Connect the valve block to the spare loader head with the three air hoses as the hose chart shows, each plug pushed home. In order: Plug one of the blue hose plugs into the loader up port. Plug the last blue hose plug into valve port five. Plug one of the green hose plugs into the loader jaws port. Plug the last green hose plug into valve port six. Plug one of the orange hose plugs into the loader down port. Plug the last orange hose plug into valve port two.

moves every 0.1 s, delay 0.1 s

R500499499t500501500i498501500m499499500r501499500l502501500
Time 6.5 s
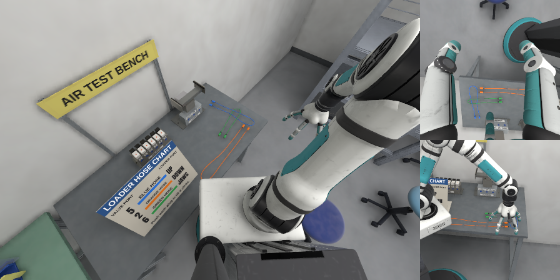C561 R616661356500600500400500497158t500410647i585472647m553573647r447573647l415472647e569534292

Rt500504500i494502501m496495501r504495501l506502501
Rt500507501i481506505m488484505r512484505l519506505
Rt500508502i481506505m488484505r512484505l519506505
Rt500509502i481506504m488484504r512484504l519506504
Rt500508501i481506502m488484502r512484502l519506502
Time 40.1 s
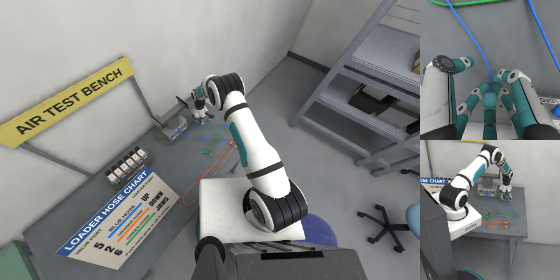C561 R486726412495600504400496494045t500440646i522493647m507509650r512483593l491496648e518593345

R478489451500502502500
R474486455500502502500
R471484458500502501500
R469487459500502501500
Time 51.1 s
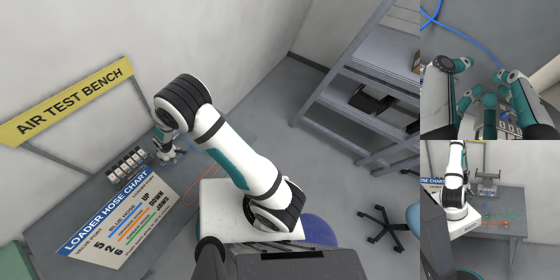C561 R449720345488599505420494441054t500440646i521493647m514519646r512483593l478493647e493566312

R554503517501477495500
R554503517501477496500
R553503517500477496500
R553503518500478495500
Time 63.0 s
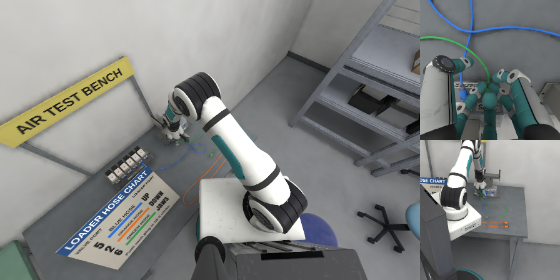C561 R450723377489599510401488505041t500440646i521493646m504504646r512483593l489492650e497578326

R500497500503500504500
R500497500504500504500
R500497501504500504500
R500497500503500504500
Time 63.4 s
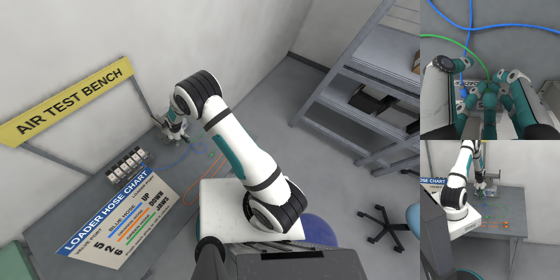C561 R450723377484598514401483504041t500440646i521493646m504503645r512483593l489492650e498576326

R500497501
hold
hold
hold
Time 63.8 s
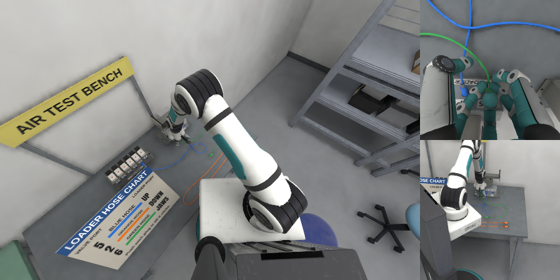C561 R450723377482597515402481504041t500440646i521493646m505503645r512483593l489492650e498576326

R499498501502500501500
R498497502502500502500
R496497502503500503500
R496497503503500504500
R496497504503500504500
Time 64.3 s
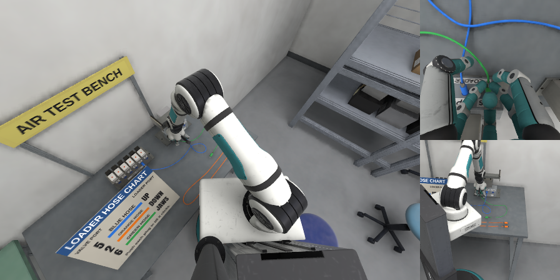C561 R450723377480596518402479503041t500440646i521493646m505501645r512483593l490490649e498576325

R496497505503500503500m497505500
R495497504503500503500m494510501
R495497504m495511501
R496498504
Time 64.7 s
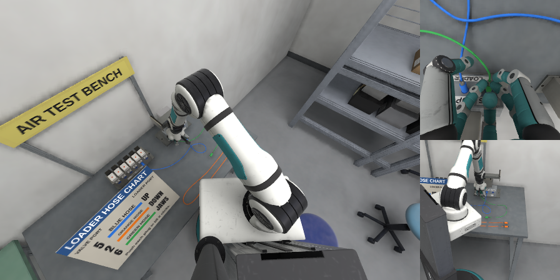C561 R449722378477595520403476503043t500440646i521493646m509503645r512483593l494489648e498576326

R496498505m492507500
Rm490504500
hold
hold
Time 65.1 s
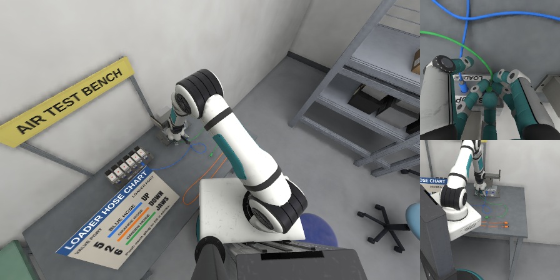C561 R448722379477595520403476502044t500440646i521493646m510504645r512483593l496489647e498576326

hold
R498498502
R501499500500500499500
R502499498498500497500
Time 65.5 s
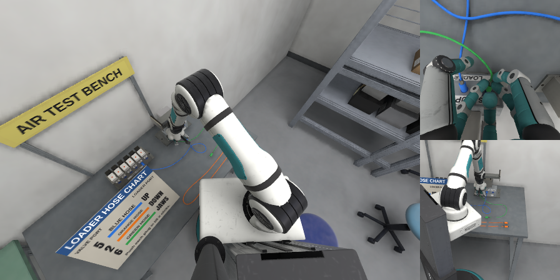C561 R448722379477595520403476502044t500440646i521493646m509504646r512483593l495489647e498576326

R503499497497500496500
R504499497497501497500
R505499497
R504499497
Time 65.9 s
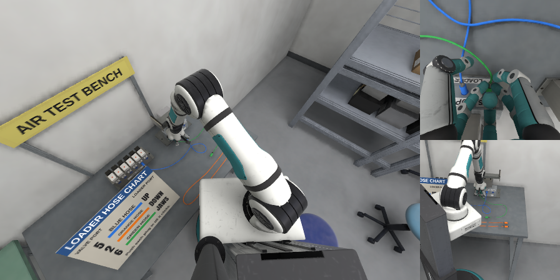C561 R450723377481597516402481503044t500440646i521493646m506508647r512483593l492494648e498576325

R502499498500500500500m494498498l507503496
Rl508502496
hold
Rm494497498l507503496
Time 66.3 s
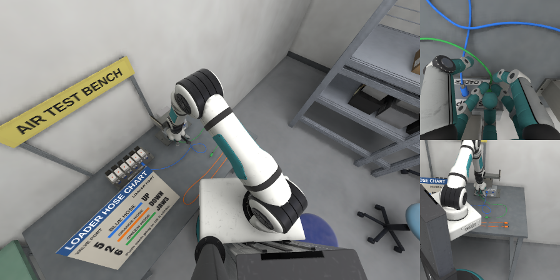C561 R451723377482597516402481504045t500440646i521493646m504511648r512483593l492496648e498576325

hold
hold
R502498501500501500500
R502499501499502500500
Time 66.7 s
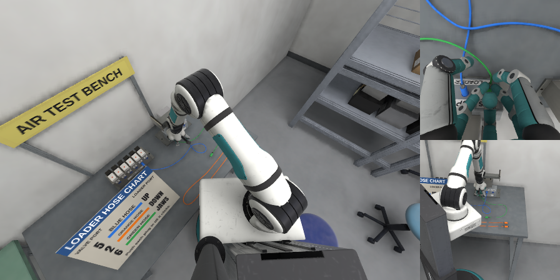C561 R451723377482597516402481504045t500440646i521493646m504510649r512483593l493496648e498576325

R501499502
R500499502
hold
R500499501
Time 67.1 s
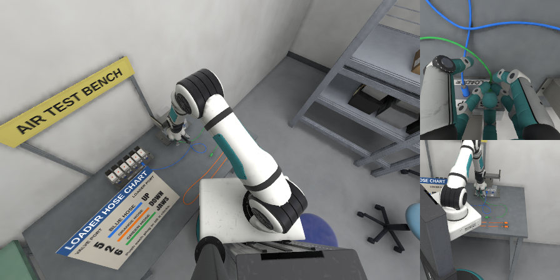C561 R451723377482597515402481506045t500440646i521493646m505509649r512483593l495496646e498576326

hold
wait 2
R500499500m504505501l494498501
hold
Rm503506501l494498501
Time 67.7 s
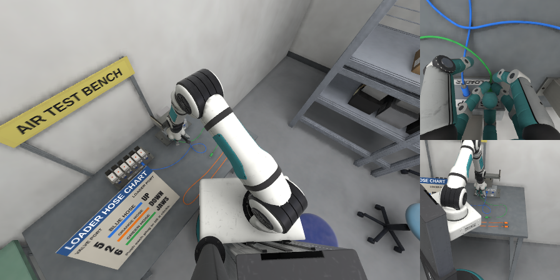C561 R450722378482597515402481506046t500440646i521493646m507510649r512483593l494495646e498576326

Rm502507500l494498500
Rm501502499l493499500
Rl493500500
Rm501499498l494500500
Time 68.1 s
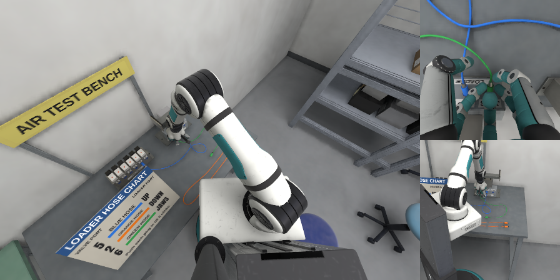C561 R450723378482597515402481506050t500440646i521493646m509516648r512483593l486493647e499576326

hold
hold
hold
hold
R502501498500501500500l499501500
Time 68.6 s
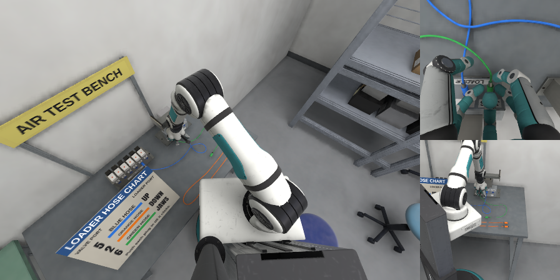C561 R450723378482597515402481506050t500440646i521493646m510515647r512483593l481493647e498576326

R502503497500502501500
R502504497500502501500
R501503498500502500500
hold
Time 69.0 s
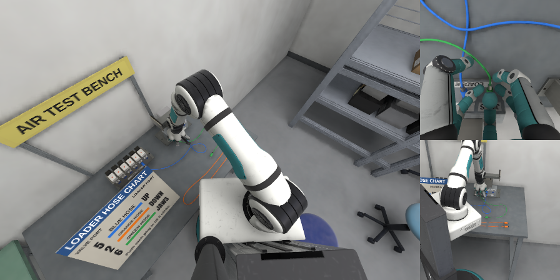C561 R451724377482597516402481508050t500440646i521493646m510515647r512483593l481494647e498577326

R501499499
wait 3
Rm497494500l506502500
hold
Rm496494499l507502499
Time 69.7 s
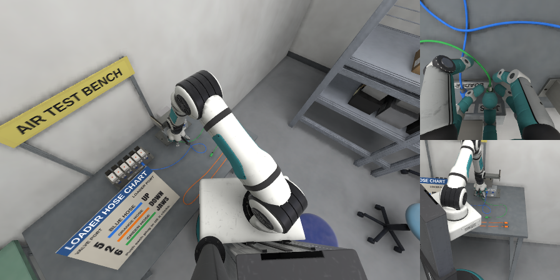C561 R451725377482597516402481509049t500440646i521493646m510514647r512483593l482494647e498577326

Rm495493497l509503497
Rm495494497l509503496
Rm494493497l510503496
Rm493493496l510503495
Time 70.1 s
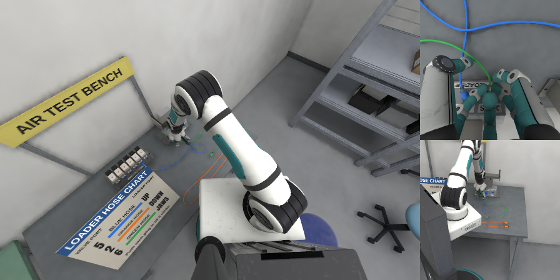C561 R451725377482597516402481509044t500440646i521493646m507508647r512483593l489496646e498577326

Rm492492495
Rm490490492
Rm489490492
hold
hold
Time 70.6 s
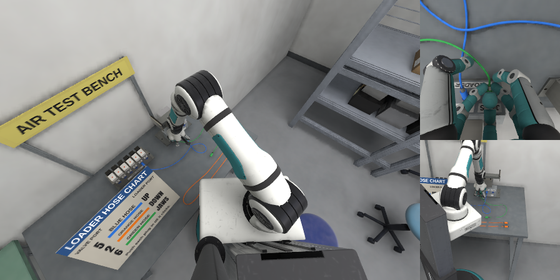C561 R451724377482597516402481509043t500440646i521493646m506507647r512483593l489495647e498577326

R501498500
R500497502501499501500
R499497503
R499498502502499502500
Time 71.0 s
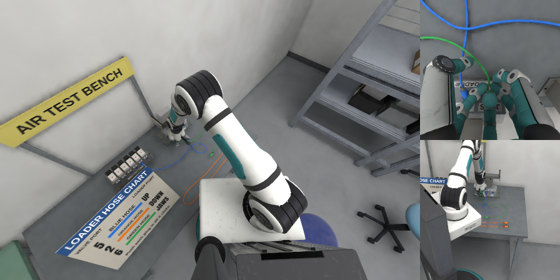C561 R451724378482597516402480508043t500440646i521493646m506505647r512483593l489494647e498577326

R498498502503500503500
R497498503503500503500
R496498504503500503500
R496498504503500504500
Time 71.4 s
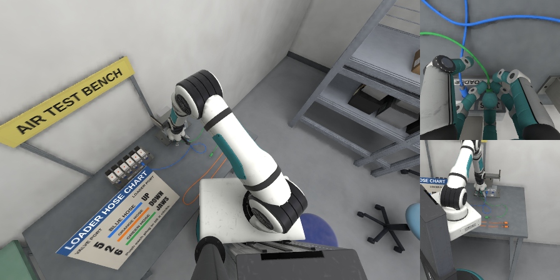C561 R449724378479596519403477507043t500440646i521493646m508502646r512483593l491491646e498577326

R496497505
R496497505
R495498505
hold
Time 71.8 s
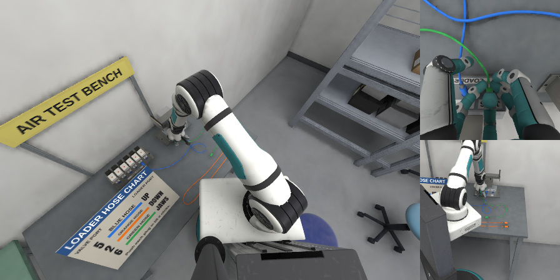C561 R448724379477595520403475506044t500440646i521492647m509500645r512483593l492489646e498577327

R496497505i500501500
Rm488499496
hold
R497497504
R499497502l505511496
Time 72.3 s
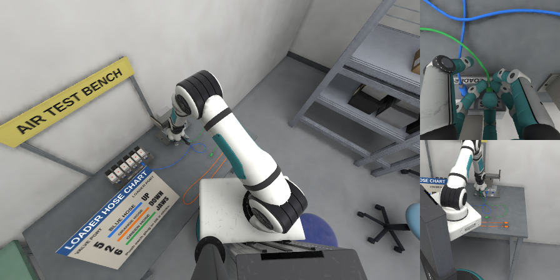C561 R448724379477595520403475507044t500440646i522492647m510499645r512483593l493488645e498577327

R501497501500500500500
R502498499498500498500
R503498498497500496500
R504499497498500496500
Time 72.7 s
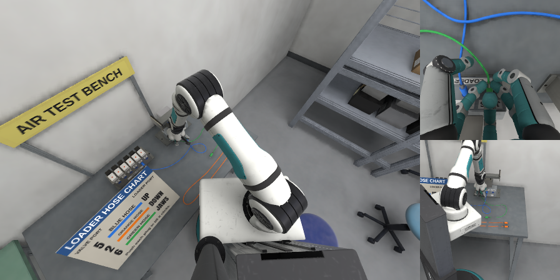C561 R449724378479596518403477507043t500440646i522493647m508502646r512483593l491491646e498577326

R505499497498500497500
R504498497
hold
hold
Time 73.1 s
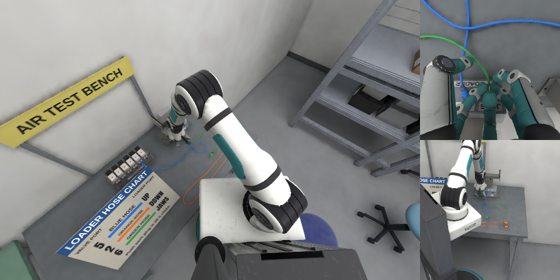C561 R451724378482597516402481508043t500440646i522493647m506505647r512483593l489495647e498577326

hold
R501499499
R500499499
R500498499
R499498499501500501500
R499498500
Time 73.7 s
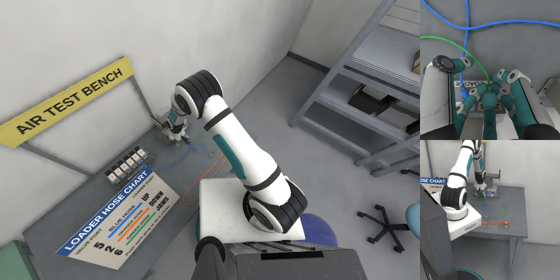C561 R451724377482597516402481508043t500440646i522493647m506506647r512483593l489495647e498577326

R498498501502500502500m490495495
R498498502502500503500m489496495
R498498502502500503500m489498495l508507495
R497498503503500503500l508508495
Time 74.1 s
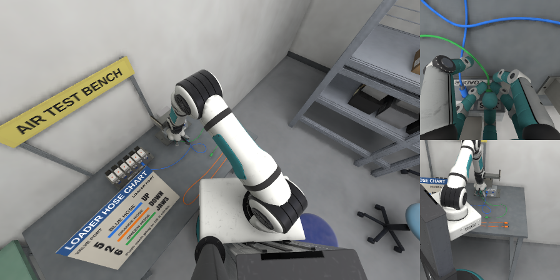C561 R450724378480596517403478507042t500440646i522493647m506504647r512483593l489493647e498577326

R496498504503500503500
R495497505503500503500
R495497505
R496498504
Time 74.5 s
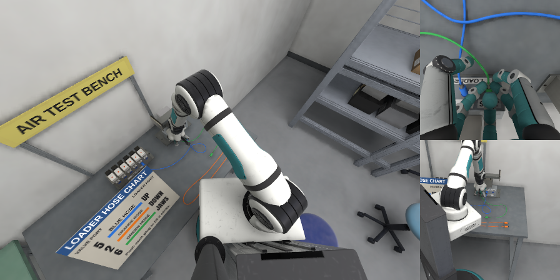C561 R449724379477595520403475506043t500440646i522493647m507503646r512483593l490492647e498577326

R496498504
hold
R496497504
hold
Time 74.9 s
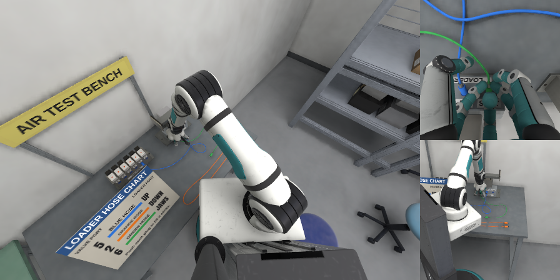C561 R448724379477595520403475506043t500440646i522493647m508502646r512483593l491490646e498577326

hold
R499498503
R501498501500500500500
R502498499498500498500
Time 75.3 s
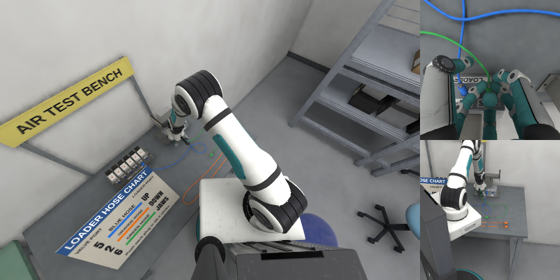C561 R448724379477595520403475506043t500440646i522493647m508502646r512483593l491491646e498577326

R503499498497500496500
R504499497497500496500
R505499497
R504499497499500499500
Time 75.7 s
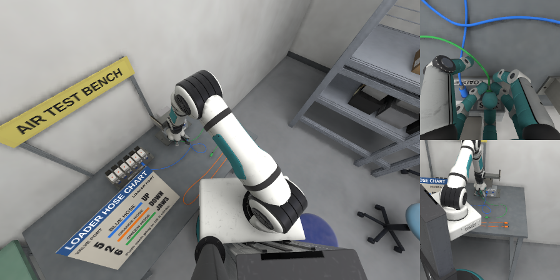C561 R450724377481597517402480507043t500440646i522493647m505507647r512483593l489495647e498577326

hold
hold
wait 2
Rm504505501l494498500
hold
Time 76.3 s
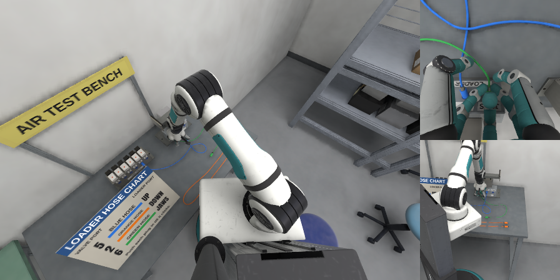C561 R451724377482597516402481507045t500440646i522493647m504510648r512483593l486497647e498577326

Rm504505501l494497500
Rm505505500l494497500
Rm505505500
Rm505505500
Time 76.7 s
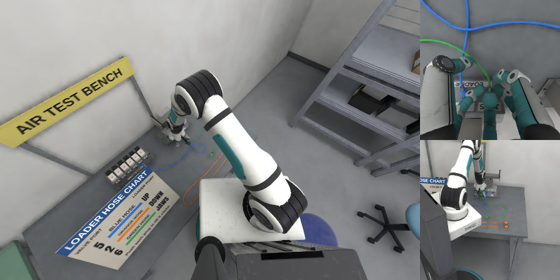C561 R451724377482597516402481507050t500440646i522493647m510516648r512483593l480494647e498577326

Rm505505500
Rm503503499
Rm502501499
hold
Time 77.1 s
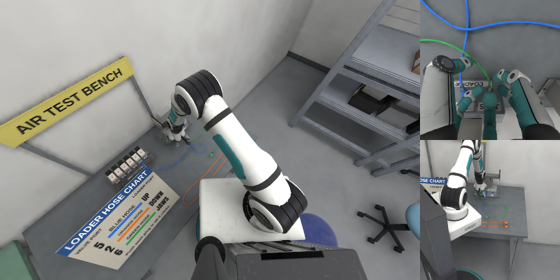C561 R451724377482597516402481507054t500440646i522493647m514520647r512483593l478493647e498577326

hold
R506491495501496499500
R512484491502490498500
R524484487502482496500
R535489484502476494500
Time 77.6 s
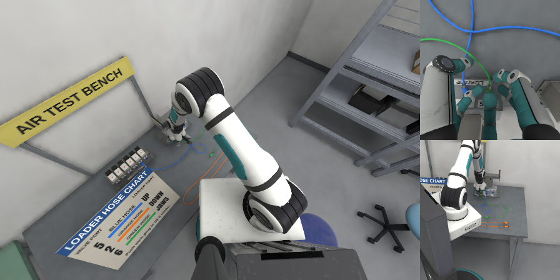C561 R453721375482597516402482500054t500440646i522493647m514519647r512483593l478493647e500573324

R543494484501472493500
R546499484501470492500
R548503484500469492500
R549504484499468492500
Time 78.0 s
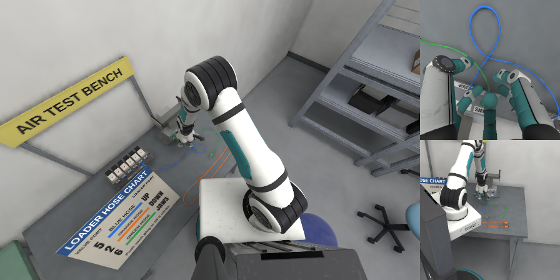C561 R472719368487599511410493457054t500440646i522493647m514519647r512483593l478493647e508565325

R549504484499468492500
R549505484499468493500
R547506484498469494500
R545506485498471494500
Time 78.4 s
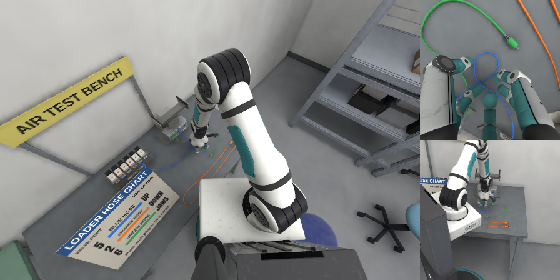C561 R492721361494600505439500421054t500440646i522493647m514519647r512483593l478493647e515563328

R540506487498475495500
R532506490498479496500
R521508493498486497500
R512508495499493498500
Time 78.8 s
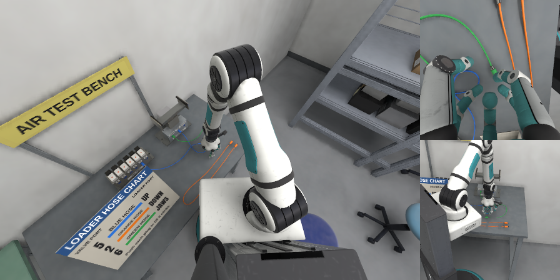C561 R506724357498600501468500405054t500440646i522493647m514519647r512483593l478493647e520563330

R505505497
hold
hold
hold
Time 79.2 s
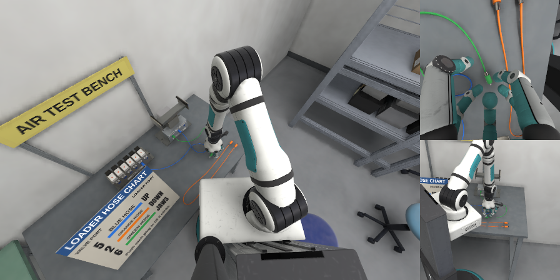C561 R509726355500600500473500404054t500440646i522493647m514519647r512483593l478493647e520565332

hold
R501503503500491500500
R500507506500482500500
R500512507500477501500
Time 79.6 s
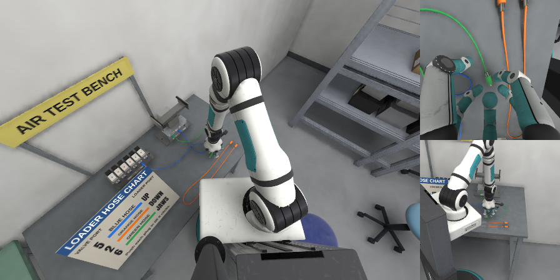C561 R509727356500600500482500402054t500440646i522493647m514519647r512483593l478493647e520565332

R500515507500477501500
R501516504500485500500
R501515500
R500512499
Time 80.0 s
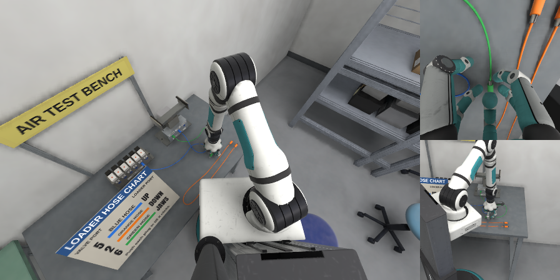C561 R509735359500600499508499400054t500440646i522493647m514519647r512483593l478493647e519573337

R501508499
R501504499
hold
Rl501500500
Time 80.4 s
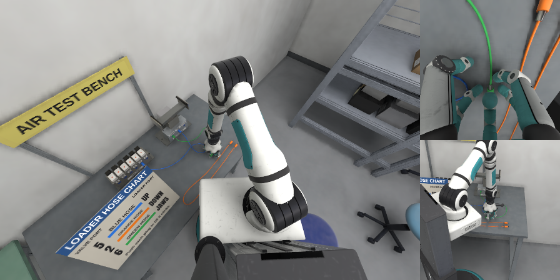C561 R509737359500600500508500400054t500440646i521493647m514519647r512483593l478493647e518575338

Ri500499500m500501500
Rl501499500
Ri499499500m500501499
Rl502499500
R501499499
R501498499
Ri500501500m500500501l499500500
Ri501501500
hold
Rm500499500
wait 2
Rm496495500l506502500
hold
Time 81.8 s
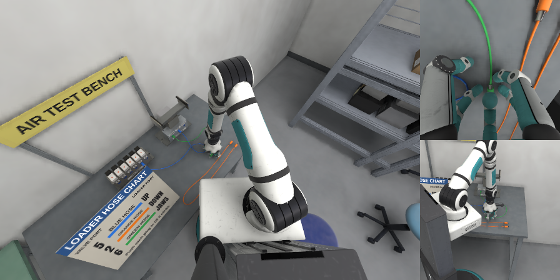C561 R509736359500600500508500400054t500440646i522493647m515520647r512483593l479493647e518575337

Rm496495500l506502500
Rm496495500l506502500
Rm496495500l506502500
Rm496495499l506502499
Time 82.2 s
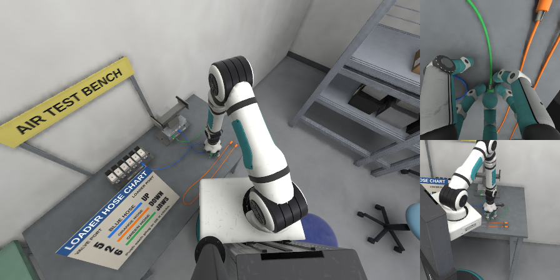C561 R509736359500600500508500400049t500440646i522493647m510514647r512483593l485495647e518574337

Rm496494499l507503498
Rl508503497
Rm496495499l507503498
Rm496495499l508504497
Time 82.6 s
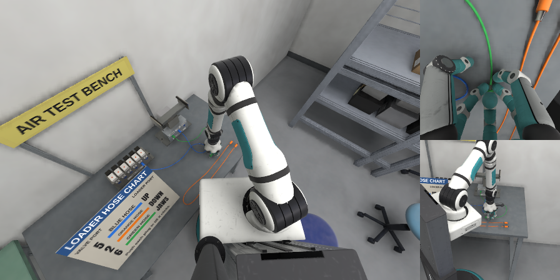C561 R509736359500600500508500400046t500440646i522493647m508510648r512483593l491497647e518574337

Rm495494498l509505495
Rl511506493
Rm495494497l510507493
hold
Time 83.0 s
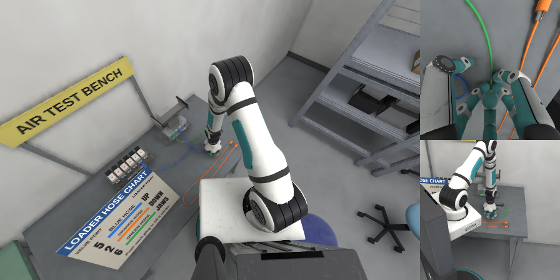C561 R509736359500600500508500400045t500440646i522493647m507509649r512483593l492497647e518574337

hold
R501499499
R501498499
R502497499
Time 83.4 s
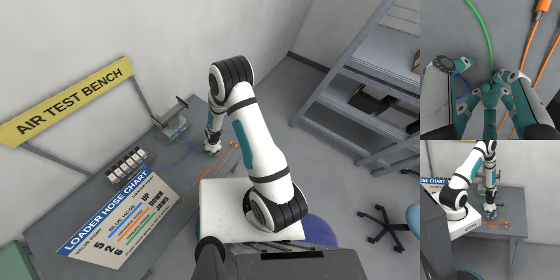C561 R509736359500600500508500400046t500440646i522493647m508509650r512483593l494498646e519574337

R502494499l499499500
R501490499l498498500
R501488499l496497500
R501486499l499500500
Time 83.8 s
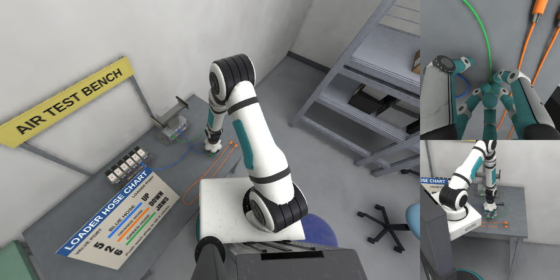C561 R509733359500600500508500400042t500440646i522493647m505505648r512483593l493497646e519571336

R501486499l501501500
R500488500
R501491499
hold
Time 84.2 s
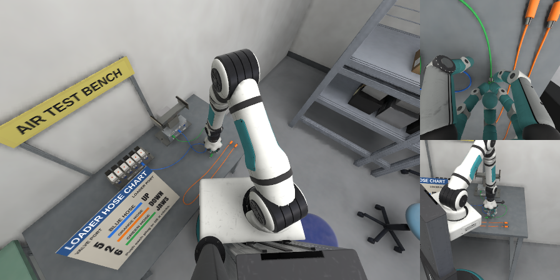C561 R509728359500600500508500400041t500440646i522493647m504504647r512483593l492497646e520568334

R501498499
hold
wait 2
Rm504506501l493499501
hold
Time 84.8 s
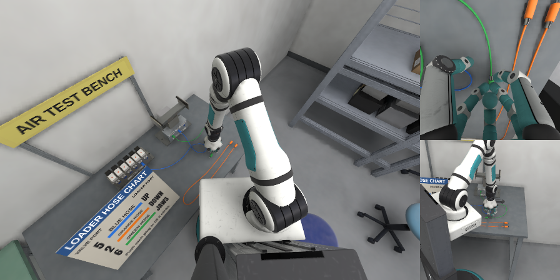C561 R509727359500600500508500400042t500440646i522493647m504505647r512483593l492497646e520567333

Rl494498501
Rm504506501l494498500
Rm504506501l494498500
Rm504506500l494498500
